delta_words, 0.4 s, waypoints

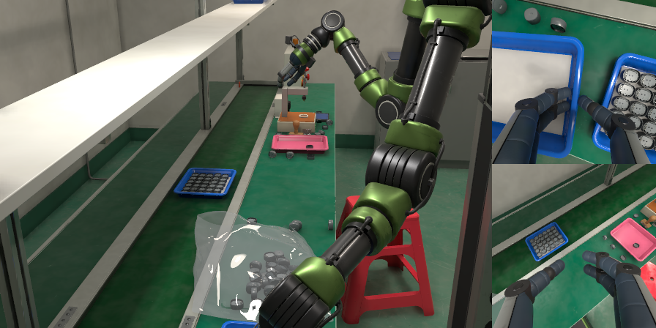R 121 385 1763, -46 80 38, 63 0 77, 26, tips 0 -22 145, 12 21 146, -12 21 147. L -1 685 670, -25 96 -15, -5 14 99, 10, tips 0 14 146, 12 -13 147, -12 -13 147. Base. Camera 749, -1 36 93, 100 2 0

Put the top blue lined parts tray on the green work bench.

R right 0 tipaway 0 open 1t500500500i500500500m500500500 L right 0 close 10t500470484i500524489m500525489 B500500500
